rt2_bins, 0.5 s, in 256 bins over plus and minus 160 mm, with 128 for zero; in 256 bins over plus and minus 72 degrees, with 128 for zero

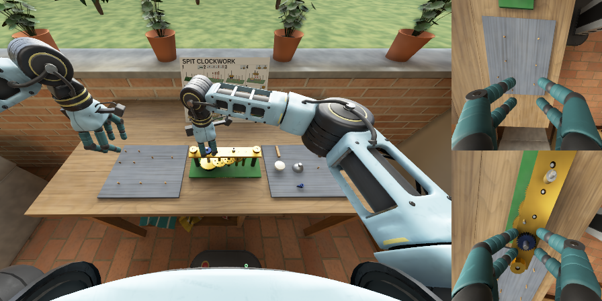R 465 69 123, 1 0 -100, -95 -31 0, 27, tips 18 -20 131, 19 23 132, -19 20 131, -19 -23 132. L 421 335 211, 0 0 -100, -100 -5 0, 33, tips 19 24 131, 19 -25 131, -19 -24 131, -19 24 131. Base. Head 0 52. Camera 128 2 549, 61 0 -79, 0 -100 0

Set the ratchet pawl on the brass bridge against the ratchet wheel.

0 120 108 165 128 128 146 254 128 137 125 128 114 123 128 116 125 128 141 123 128 128 128 128 128 128 179 128 128 128 128 128 128 128 128 128 128 128 128 128 128 128 128 128
